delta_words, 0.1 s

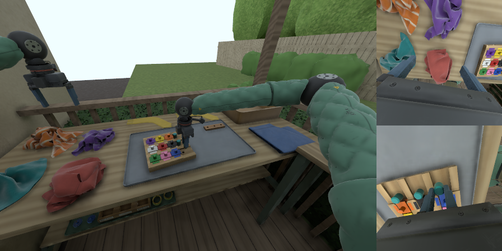R -14 434 518, 0 100 0, 38 0 -92, 23. L -552 207 513, 0 100 0, 99 0 16, 110. Camera 1314, 0 53 85, 100 0 0

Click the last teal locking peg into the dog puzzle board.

R left 10 down 7 near 12 tipaway 0 close 23 L right 0 tipaway 0
